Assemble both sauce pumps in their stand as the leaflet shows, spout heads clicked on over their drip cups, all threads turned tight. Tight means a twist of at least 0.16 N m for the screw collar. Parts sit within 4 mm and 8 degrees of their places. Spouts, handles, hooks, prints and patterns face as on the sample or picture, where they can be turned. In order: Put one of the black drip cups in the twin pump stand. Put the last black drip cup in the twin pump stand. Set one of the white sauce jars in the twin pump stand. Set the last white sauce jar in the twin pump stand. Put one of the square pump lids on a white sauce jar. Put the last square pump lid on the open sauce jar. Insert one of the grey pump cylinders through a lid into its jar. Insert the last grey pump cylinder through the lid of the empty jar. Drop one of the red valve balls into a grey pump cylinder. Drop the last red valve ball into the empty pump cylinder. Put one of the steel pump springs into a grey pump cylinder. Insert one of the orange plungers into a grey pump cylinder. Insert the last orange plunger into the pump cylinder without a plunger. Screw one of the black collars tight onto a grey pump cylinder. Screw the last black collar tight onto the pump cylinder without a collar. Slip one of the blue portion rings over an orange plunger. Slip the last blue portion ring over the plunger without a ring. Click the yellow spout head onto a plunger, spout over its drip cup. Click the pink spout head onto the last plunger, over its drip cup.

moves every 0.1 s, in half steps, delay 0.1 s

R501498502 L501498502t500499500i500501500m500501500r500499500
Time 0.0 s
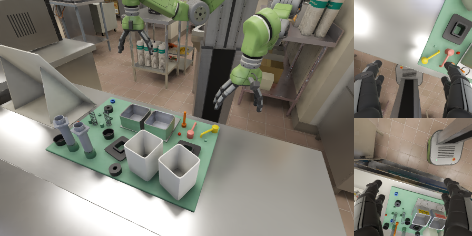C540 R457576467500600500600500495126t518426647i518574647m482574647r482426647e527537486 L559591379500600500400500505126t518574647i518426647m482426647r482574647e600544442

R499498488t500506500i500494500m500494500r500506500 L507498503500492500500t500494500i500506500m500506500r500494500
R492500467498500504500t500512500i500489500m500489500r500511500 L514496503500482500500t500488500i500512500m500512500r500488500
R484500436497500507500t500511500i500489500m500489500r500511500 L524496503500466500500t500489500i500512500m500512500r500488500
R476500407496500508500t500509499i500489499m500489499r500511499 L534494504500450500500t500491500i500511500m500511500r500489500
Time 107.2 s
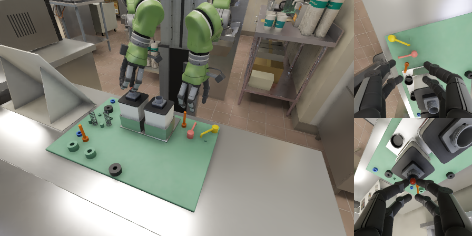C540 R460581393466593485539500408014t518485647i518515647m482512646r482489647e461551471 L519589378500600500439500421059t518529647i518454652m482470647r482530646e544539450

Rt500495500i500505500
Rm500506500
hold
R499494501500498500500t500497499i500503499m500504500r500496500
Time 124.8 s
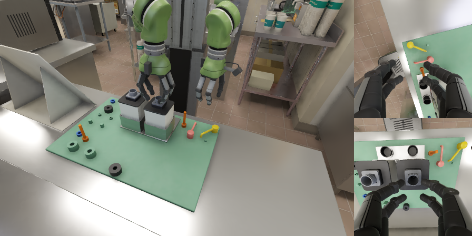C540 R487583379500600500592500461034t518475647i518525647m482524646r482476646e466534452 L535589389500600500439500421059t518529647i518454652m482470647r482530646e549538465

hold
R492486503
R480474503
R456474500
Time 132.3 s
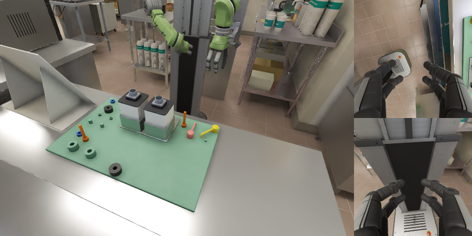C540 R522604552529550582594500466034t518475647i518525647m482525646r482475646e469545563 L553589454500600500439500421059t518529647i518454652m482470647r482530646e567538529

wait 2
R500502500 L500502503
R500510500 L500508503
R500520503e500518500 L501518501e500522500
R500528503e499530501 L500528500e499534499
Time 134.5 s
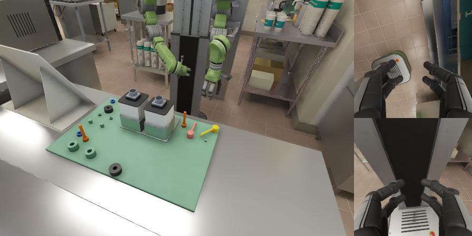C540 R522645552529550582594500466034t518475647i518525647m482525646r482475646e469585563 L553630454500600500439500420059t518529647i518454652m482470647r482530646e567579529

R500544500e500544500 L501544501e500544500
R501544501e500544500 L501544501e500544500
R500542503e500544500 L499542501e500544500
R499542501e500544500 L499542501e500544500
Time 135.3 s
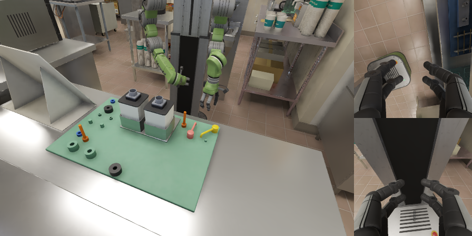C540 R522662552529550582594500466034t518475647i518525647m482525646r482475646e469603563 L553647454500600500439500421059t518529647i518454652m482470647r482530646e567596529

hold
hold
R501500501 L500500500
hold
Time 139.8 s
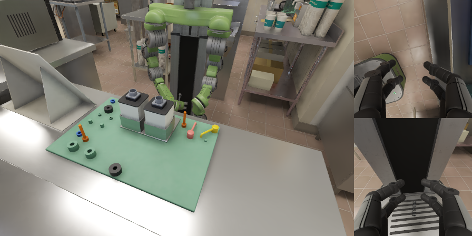C540 R522717552529550582594500467034t518475647i518525647m482525646r482475646e469657563 L539702447500600500439500420059t518529647i518454652m482470647r482530646e563651519

R500536500e500538500 L499534501e500536500
R499534501e499536501 L500534500e500536500
R499536501e500536500 L501536501e500538500
R501536501e500538500 L501536501e500538500
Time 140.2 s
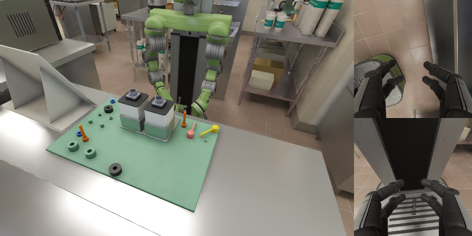C540 R521725552529550582594500467034t518475647i518525647m482525646r482475646e469665563 L539709447500600500439500421059t518529647i518454652m482470647r482530646e563659519

R501536501e500538500 L500536500e500536500
R500536500e500536500 L500534500e500536500
R500538500e500536500 L499536501e500536500
R500536500e500536500 L500536503e500536500
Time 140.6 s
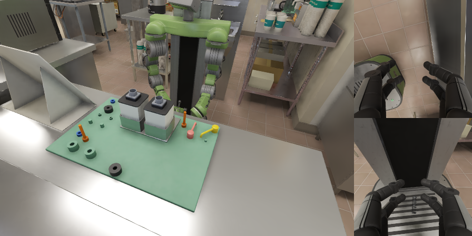C540 R522733552529550582594500466034t518475647i518525647m482525646r482475646e469673563 L539717446500600500439500420059t518529647i518454652m482470647r482530646e563667519

R499536501e500536500 L501536501e500536500
R500536500e500536500 L500536500e500536500
R501536501e500536500 L500534500e500536500
R501534501e500534500 L500532500e500536500
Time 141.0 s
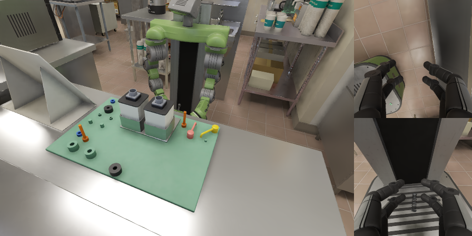C540 R522740552529550582594500466034t518475647i518525647m482525646r482475646e469680563 L539725447500600500439500421059t518529647i518454652m482470647r482530646e563674519

R499534501e500534500 L500532500e500534500
R500532500e500534500 L499532501e500534500
R500532500e500534500 L500532503e500534500
R500534500e500534500 L501534501e500534500
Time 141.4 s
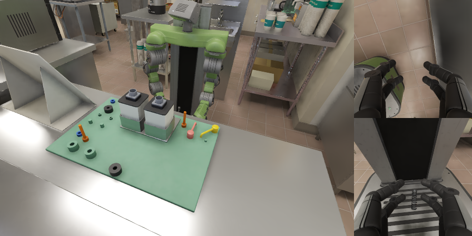C540 R522748552529550582594500466034t518475647i518525647m482525646r482475646e469688563 L539732447500600500439500421059t518529647i518454652m482470647r482530646e563682519

R500532500e500534500 L500532500e500532500
R501526501e499530501 L500526500e500532497
R501518501e499526504 L500518500e500528497
R499512501e499518504 L500510500e500516497
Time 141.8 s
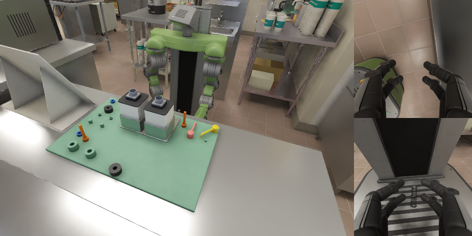C540 R522754552529550582594500466034t518475647i518525647m482525646r482475646e469694563 L539739447500600500439500421059t518529647i518454652m482470647r482530646e563688519

Re500506500
Re500500500 Le500500500
hold
hold
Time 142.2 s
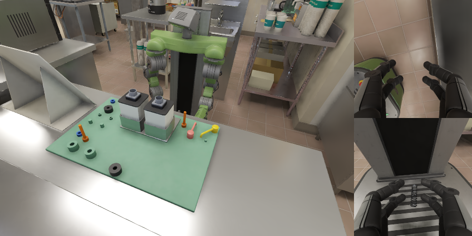C540 R522755552529550582594500466034t518475647i518525647m482525646r482475646e469695563 L539739447500600500439500421059t518529647i518454652m482470647r482530646e563689519

R501502501
R503512503500506500500e496516510
R503520506499510499500 Le500500500
R502528507499508499500
R500536503
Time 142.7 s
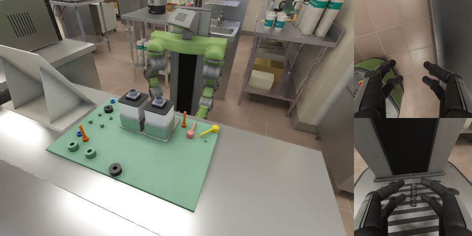C540 R522758553533550580593500462034t518475647i518525647m482525646r482475646e467699566 L539739447500600500439500421059t518529647i518454652m482470647r482530646e563689519

R500538500
R500530500
R500522500
R500516500
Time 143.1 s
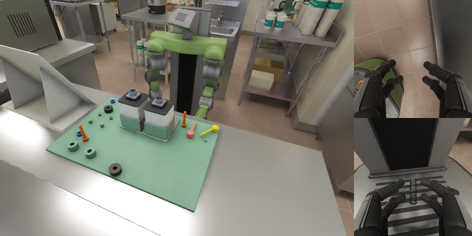C540 R522765553533550580592500462034t518475647i518525647m482525646r482475646e467706566 L539739447500600500439500421059t518529647i518454652m482470647r482530646e563689519

R500510500
R500506500
hold
hold
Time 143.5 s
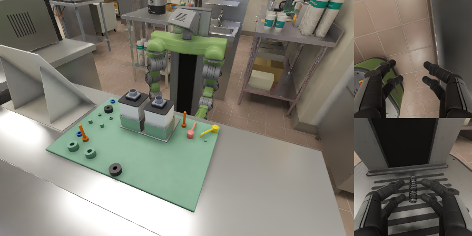C540 R522767553533550580592500462034t518475647i518525647m482525646r482475646e467707566 L539739447500600500439500421059t518529647i518454652m482470647r482530646e563689519

hold
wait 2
R500496500
hold
hold
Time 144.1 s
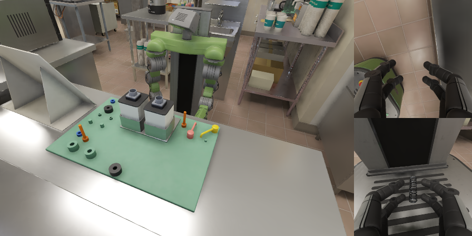C540 R522766553533550580592499462034t518475647i518525647m482525646r482475646e467707566 L539739447500600500439500421059t518529647i518454652m482470647r482530646e563689519

hold
R500502500501500501500t500503500i500497500m500497500r500503500
R500504500503498500500t500504499i500494498m500495499r500505499
R500504500503498500500t500502500i500498500m500498500r500502500
Rt500502499i500496499m500497499r500503499
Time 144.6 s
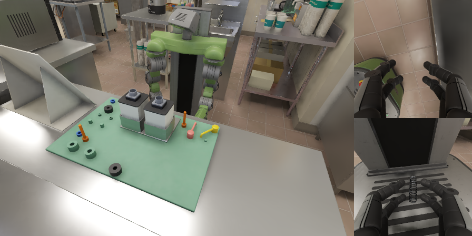C540 R522767553533549581593500462028t518478646i518522646m482522646r482478646e468708565 L539739447500600500439500421059t518529647i518454652m482470647r482530646e563689519

Rt500506499i500491498m500492498r500509498
Rt500501500i500498500m500498500r500502500
Rt500505499i500493498m500493498r500507498
Rt500497501i500505501m500504501r500495501
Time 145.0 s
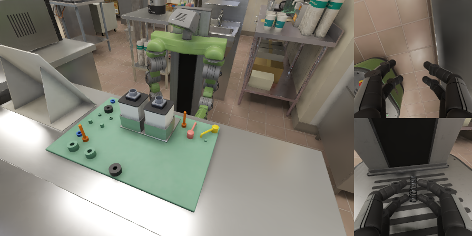C540 R522767553532549581593500463019t518481646i518517645m482518645r482483645e468708565 L539739447500600500439500421059t518529647i518454652m482470647r482530646e563689519

Rt500500501i500500501m500500501r500500501
Rt500502502i500499502m500503502r500497502
Rt500504501i500497501m500502501r500498501
Rt500502500i500499500m500500501r500500501
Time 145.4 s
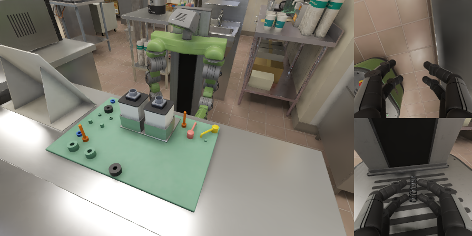C540 R522767553532549581593500463018t518482647i518517647m482519647r482481647e468708565 L539739447500600500439500421059t518529647i518454652m482470647r482530646e563689519

Rt500504498i500494498m500492498r500508498
Rt500502500i500499500m500497500r500503500
Rt500501500i500499500m500498499r500502499
Rt500504499i500495499m500493498r500507498
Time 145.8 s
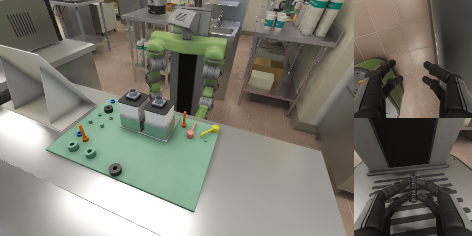C540 R522767553532549581593500463012t518486647i518513646m482517647r482483647e468708565 L539739447500600500439500421059t518529647i518454652m482470647r482530646e563689519

Rt500508496i500488495m500487495r500513495
Rt500510496i500486494m500484494r500516494
Rt500496502i500505502m500498501r500502501
hold
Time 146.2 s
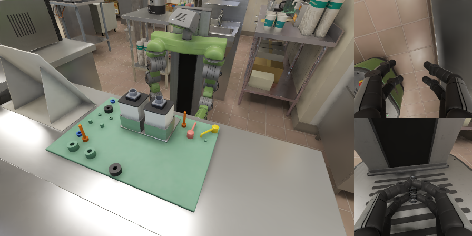C540 R522767553532549581593500463000t518491644i518506643m482516646r482484646e468708565 L539739447500600500439500421059t518529647i518454652m482470647r482530646e563689519

hold
Rm500497499r500503499
Rm500496499r500504499
hold
Rm500495499r500505499
R500498500m500495498r500505498
R500494500
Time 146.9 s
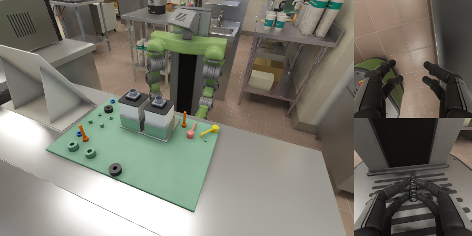C540 R522767553532549581593500463012t518486647i518514647m482516648r482484648e468708565 L539739447500600500439500421059t518529647i518454652m482470647r482530646e563689519

R501492501m500494498r500506498
R501488501m500494498r500506498
R500482500
R500476500m500493498r500507498
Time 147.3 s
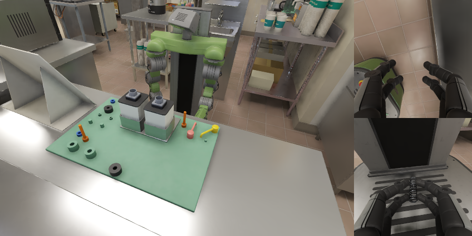C540 R522765553532549581593500463012t518486647i518514647m482516647r482484647e468707565 L539739447500600500439500421059t518529647i518454652m482470647r482530646e563689519

R500472500
R499474501m500492497r500507497
R500478500
R501486501r500508497
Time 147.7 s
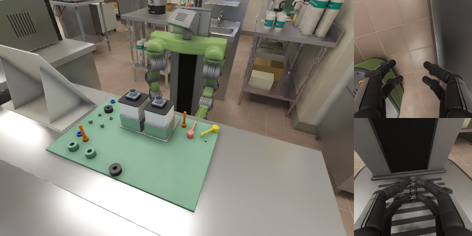C540 R522759553533549581593500462012t518486647i518514647m482516647r482484647e467705567 L539739447500600500439500421059t518529647i518454652m482470647r482530646e563689519

Rm500492497
hold
Rm500491497r500509497
R499500499
